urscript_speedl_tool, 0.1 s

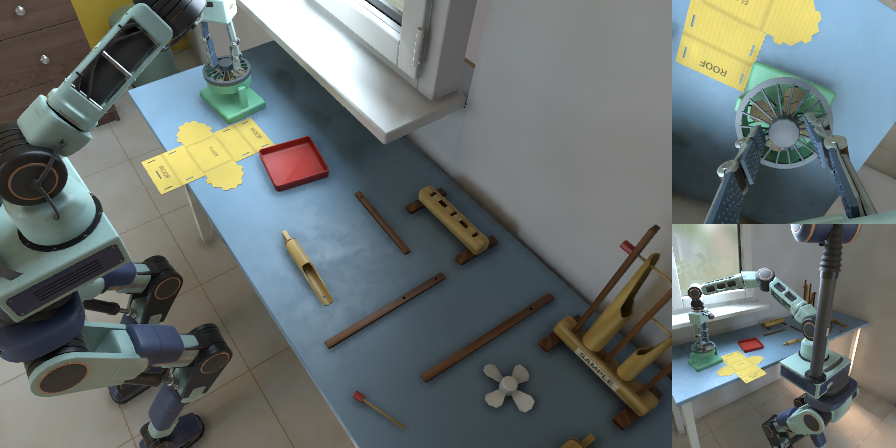R -293 770 1175, 1 100 0, -96 1 27, 52. Base. Camera 1632, 0 78 63, 100 0 0

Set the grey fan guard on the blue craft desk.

speedl(in_tool([0.000, 0.000, 0.000, -0.01, -0.02, 1.97]), a=5)
rq_move(158)
set_base([0.000, 0.000, 0.00])
